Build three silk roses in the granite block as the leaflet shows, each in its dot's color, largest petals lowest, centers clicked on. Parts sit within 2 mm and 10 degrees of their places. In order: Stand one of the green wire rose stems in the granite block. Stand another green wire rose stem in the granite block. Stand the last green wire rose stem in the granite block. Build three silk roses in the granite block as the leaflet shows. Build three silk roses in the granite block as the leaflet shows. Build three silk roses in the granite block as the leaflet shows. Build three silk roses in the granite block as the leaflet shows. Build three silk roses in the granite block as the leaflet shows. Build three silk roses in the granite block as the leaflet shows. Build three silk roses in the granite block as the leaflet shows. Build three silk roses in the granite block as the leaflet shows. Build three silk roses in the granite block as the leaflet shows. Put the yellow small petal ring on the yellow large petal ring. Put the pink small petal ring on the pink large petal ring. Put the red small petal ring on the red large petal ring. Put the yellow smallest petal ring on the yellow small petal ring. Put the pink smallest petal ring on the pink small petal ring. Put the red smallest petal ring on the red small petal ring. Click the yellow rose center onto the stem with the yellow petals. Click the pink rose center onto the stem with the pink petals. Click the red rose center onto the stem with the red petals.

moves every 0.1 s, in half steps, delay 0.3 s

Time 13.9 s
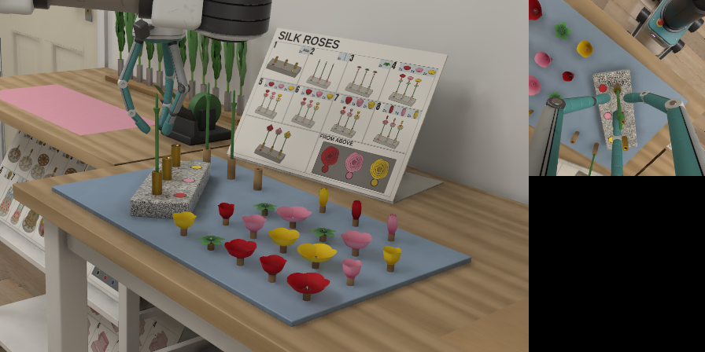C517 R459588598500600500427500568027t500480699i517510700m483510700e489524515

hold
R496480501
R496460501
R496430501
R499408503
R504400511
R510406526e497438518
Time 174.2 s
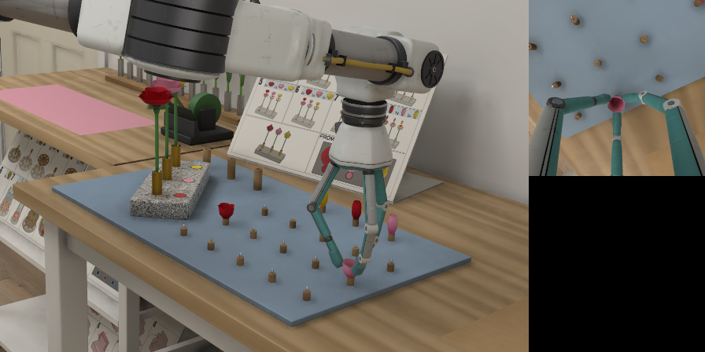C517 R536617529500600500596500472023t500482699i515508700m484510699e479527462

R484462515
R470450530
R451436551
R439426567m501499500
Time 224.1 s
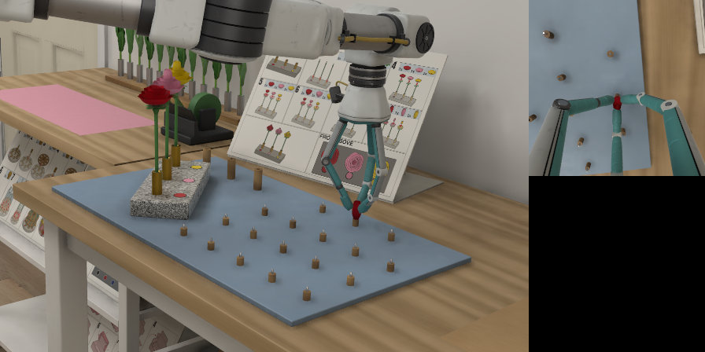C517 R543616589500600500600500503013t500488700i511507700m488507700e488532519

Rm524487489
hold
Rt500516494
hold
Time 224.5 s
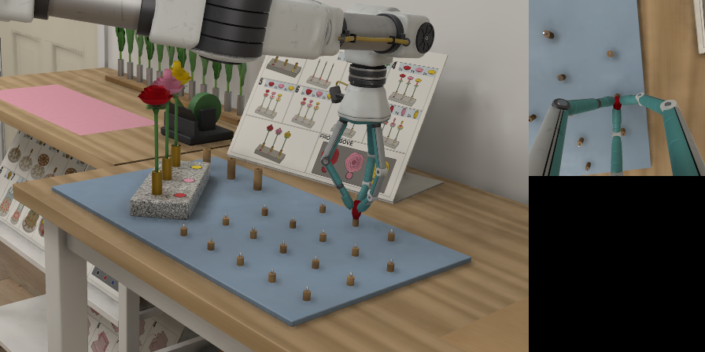C517 R543616589500600500600500503009t500490698i510506698m490506698e488532519

hold
R496486501
R496476499
R487456500
R474440498
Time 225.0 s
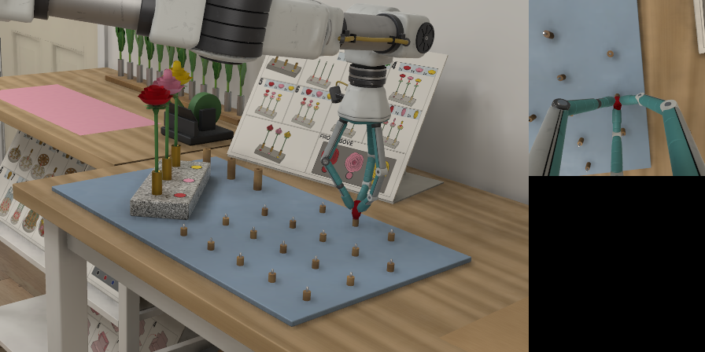C517 R543616589500600500600500503009t500491698i510506699m490506698e488532519

R451424498
R430412497
R409410497
R400412495
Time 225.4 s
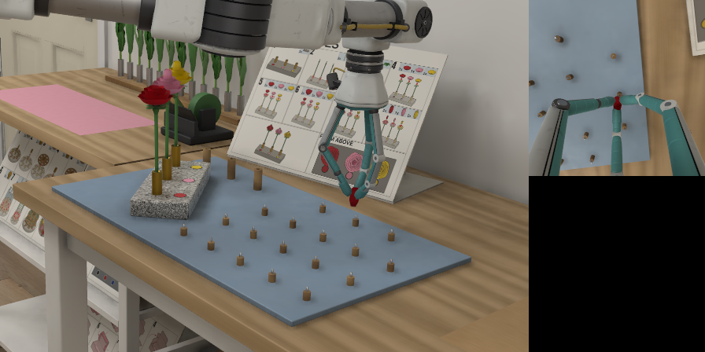C517 R541608589500600500600500503009t500491698i510506699m490506698e488529517

R394420495
R392422496e501468462
R388426497
R386428497
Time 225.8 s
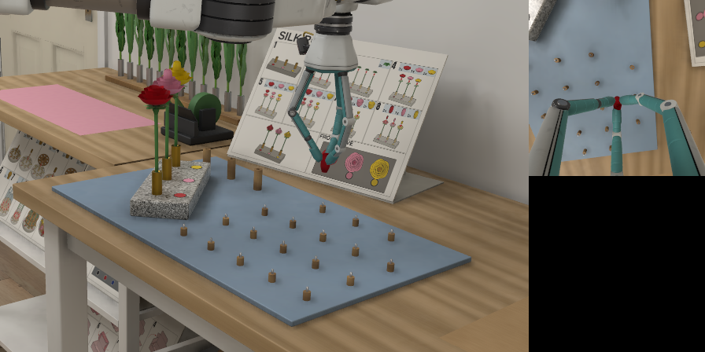C517 R527594589501600500600499503009t500491698i510506699m490506698e490524508

R384432498
R384432498
R383436501
R381438501i475487488m525487488
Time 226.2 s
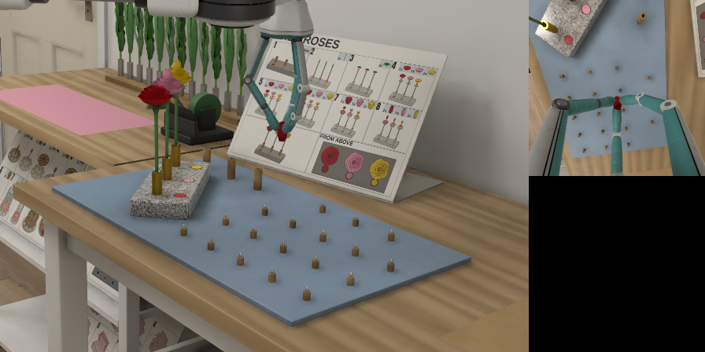C517 R508581588501600500600499503009t500491698i510506699m490506698e490518502

R380442504
R380444506
R381452509
R389460513
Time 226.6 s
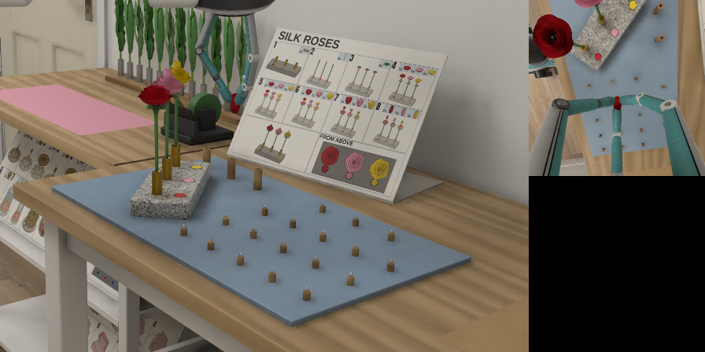C517 R488571588501600500600499503009t500491698i509506699m490506698e490514501

R410474513
R433486514t500515495
R461494510
hold
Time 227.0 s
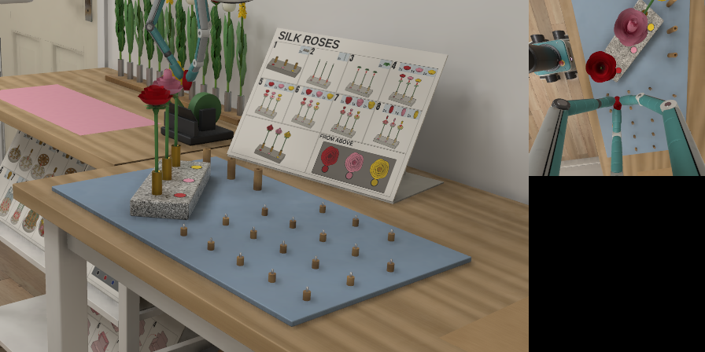C517 R469563590501600500600499503009t500491697i509506699m490506698e489511506

hold
R496498499
hold
hold
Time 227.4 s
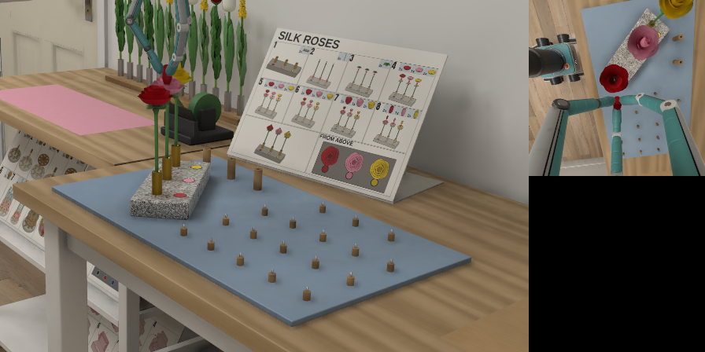C517 R463562591500600500600500503009t500490698i509506698m490506698e489510510

R488498510e499494504
R481498519
R473498527
R472500530
R477506526
R481510519
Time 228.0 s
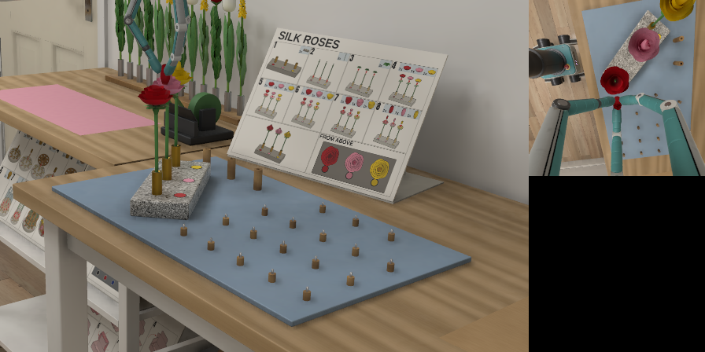C517 R462562593500600500600500503009t500490698i509506698m490506698e489509511

R488514510
R493516504
R496516501
R496516501
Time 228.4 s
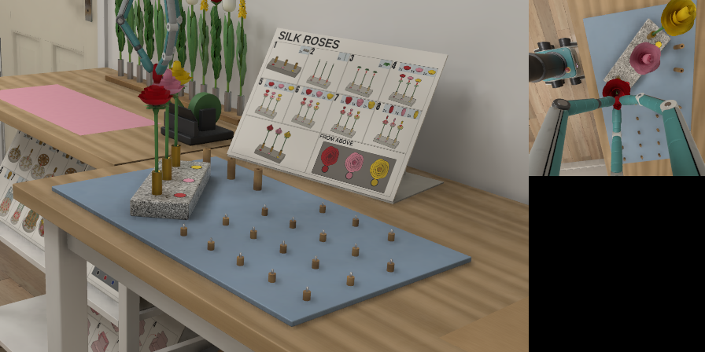C517 R458563597500600500600500503009t500490698i509506698m490506698e489509517

R498516501m525488488
R498514501
R497510499
R496504499
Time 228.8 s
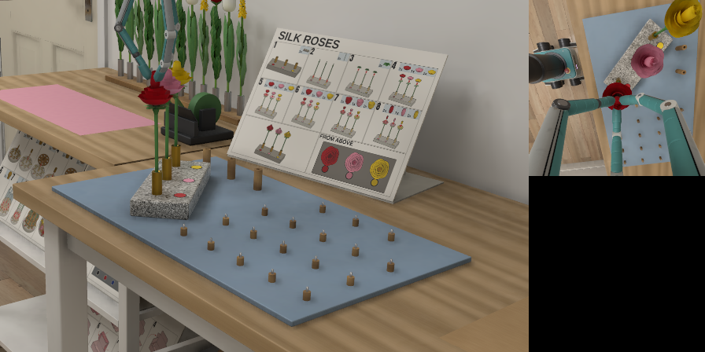C517 R458566598500600500600500503009t500490698i509506698m490506698e489511517

hold
hold
R498500501
R501502502
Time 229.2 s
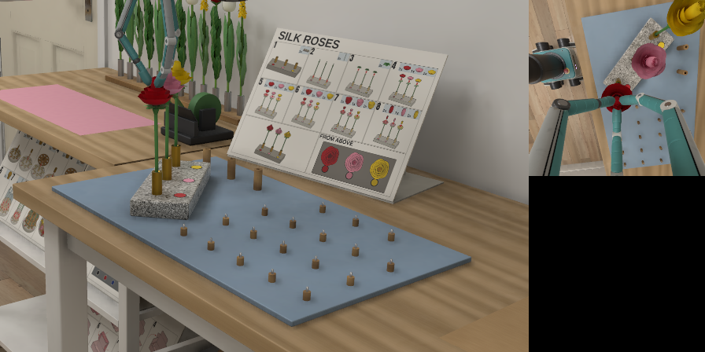C517 R458569598500600500600500503009t500490698i509506698m490506698e489512517

R501506502
R499508503
R496512501
R498514501
R498518501
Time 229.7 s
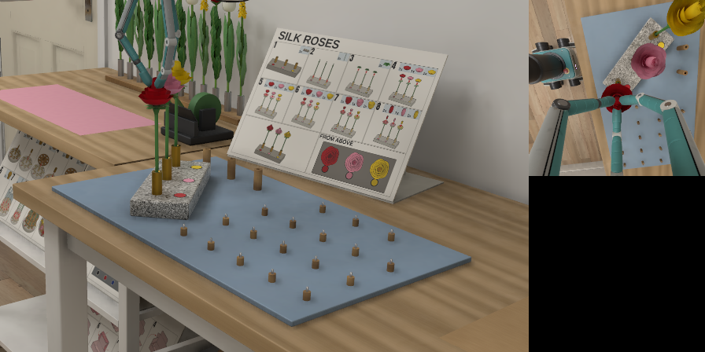C517 R458569598500600500600500503009t500490698i509506698m490506698e489512517

R500520500
hold
Rt500517493i477486489m523487490
R500512500
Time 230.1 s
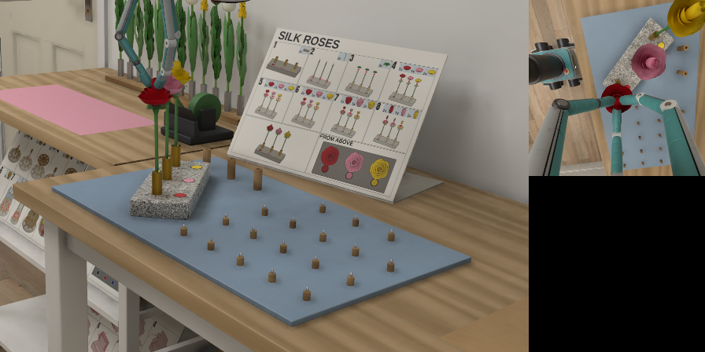C517 R458570598500600500600500503009t500490698i509506698m490506698e489513517

R500504500
R502498499
R503494501
R500492500
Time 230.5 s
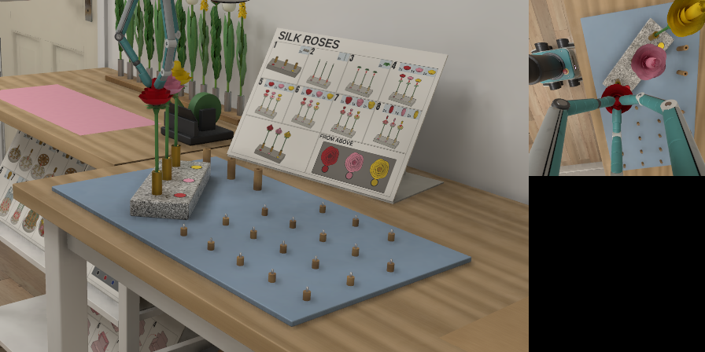C517 R458570598500600500600500503008t500490697i510505698m490506697e489513517

R498494501
hold
hold
R496496499
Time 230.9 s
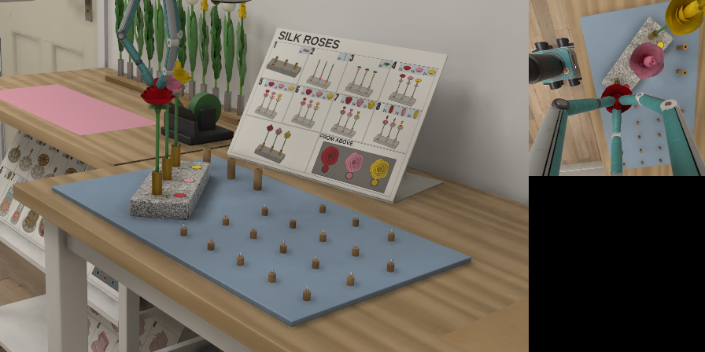C517 R459569598500600500600500503008t500490697i510505698m490506698e489513517

R494496500t500513496i482490493m518490493
Rt500504499i494497498m506497498
Rt500499500i501500500m499500500
Ri501500500m499501500
Rt500499500i501501500m499501500
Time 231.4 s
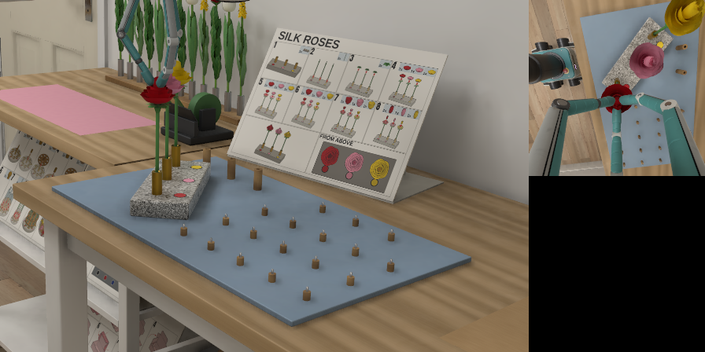C517 R458569598500600500600500503009t500490698i510506698m490506698e489512517

Rt500498500i501501500m499501500
Rt500496499i503502499m497501499
Rt500496500i503502500m498501500
Rt500496501i503502500m497502501
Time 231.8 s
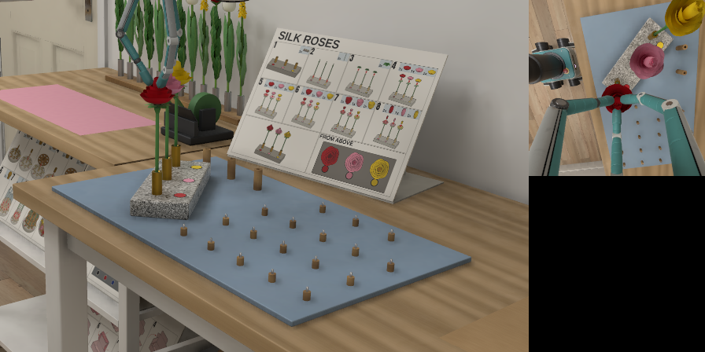C517 R458569598500600500600500503014t500488698i512507699m488507699e489512517

Rt500497502i503501501
Rt500497501i502501501m498501501
hold
Rm499501500
hold
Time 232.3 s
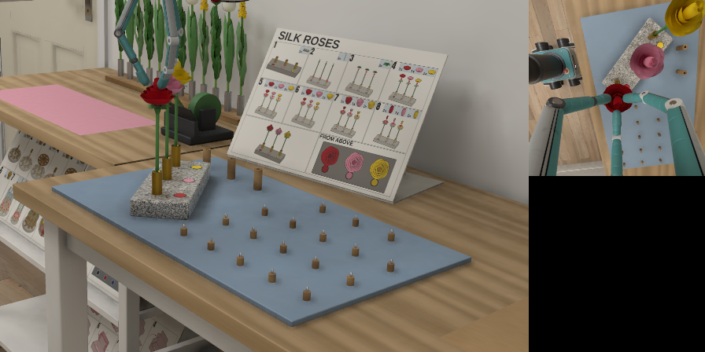C517 R458569598500600500600500503025t500481699i517509699m484509699e489512517

hold
R498478501
R498456501
R499420503e496448499
R499396504t500496500i503502500m497501500e489418499
R510380512t500491500i508505500m492504500e483398499
R518382517t500486500i512507500m488507500e480408504
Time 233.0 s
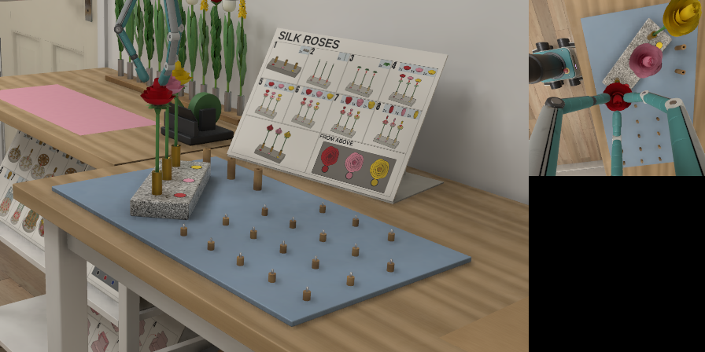C517 R459566598500600500600500503026t500481699i517510700m483510699e489511517

R523404520t500484500i514508500m486508500e481426506
R521430521t500487500i512507500m489507500e483442505
R512460513i507504500m493504500e489464499
R504480507
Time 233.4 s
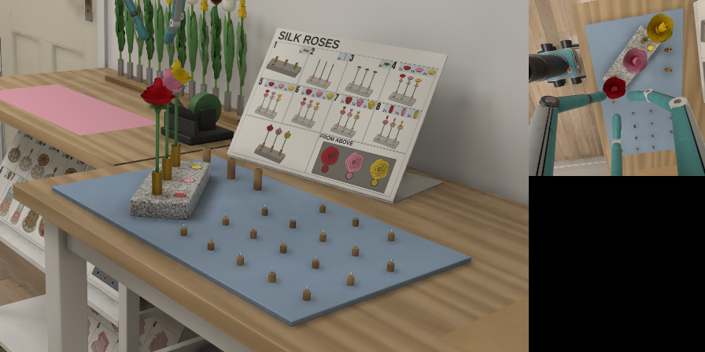C517 R460548600500600500600500503044t500471699i524514700m476514699e486496518

hold
hold
hold
hold
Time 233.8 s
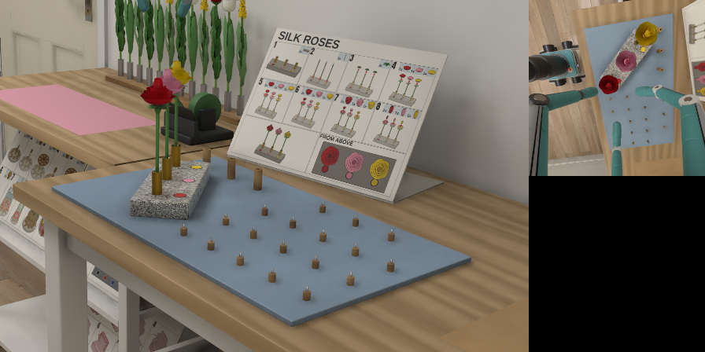C517 R463539602500600500600500503069t500458699i535520700m465520699e484488519

hold
hold
hold
hold
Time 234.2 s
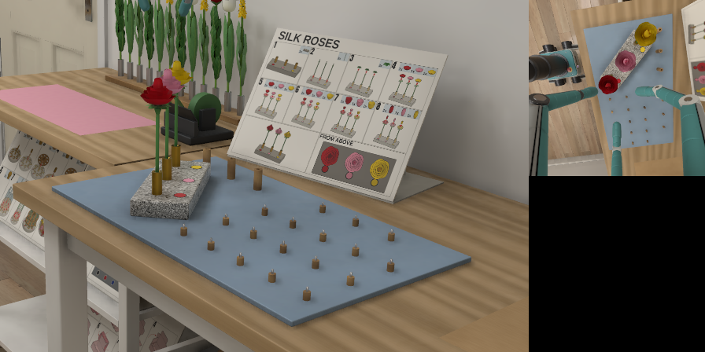C517 R464539602500600500600500503070t500458699i536520700m464521699e484488519

hold
hold
hold
hold
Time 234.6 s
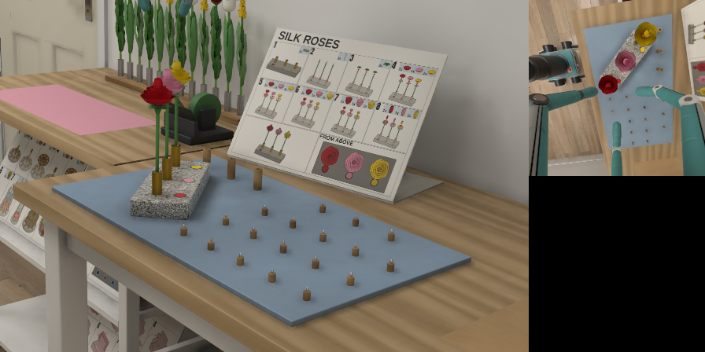C517 R464539602500600500600500503070t500458699i536520700m464521699e484488519

done
